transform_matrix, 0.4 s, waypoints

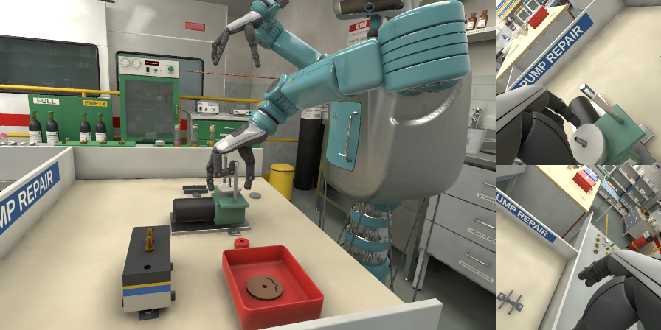R 465 -33 368, 0 0 -100, 100 0 0, 96, tips 15 -12 123, 21 106 124, 4 106 125. L 487 225 88, 0 0 -100, -99 -16 0, 45, tips 15 -6 124, 15 -88 126, 6 -44 69. Base. Camera 535 834 284, -13 -96 -24, -99 12 6
right matrix: 0.000 1.000 -0.001 0.465 1.000 0.000 0.000 -0.033 0.000 -0.001 -1.000 0.368; gripper: 0.096; thumb: 0.015 -0.012 0.123; index: 0.021 0.106 0.124; middle: 0.004 0.106 0.125
left matrix: 0.162 -0.987 0.000 0.487 -0.987 -0.162 0.003 0.225 -0.003 -0.001 -1.000 0.088; gripper: 0.045; thumb: 0.015 -0.006 0.124; index: 0.015 -0.088 0.126; middle: 0.006 -0.044 0.069
base: 0.000 0.000 0.000

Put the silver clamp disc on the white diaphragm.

right matrix: 0.000 1.000 -0.002 0.464 1.000 0.000 0.002 -0.033 0.002 -0.002 -1.000 0.369
left matrix: 0.163 -0.987 0.003 0.487 -0.987 -0.163 0.000 0.225 0.001 -0.003 -1.000 0.096; middle: 0.006 -0.044 0.073
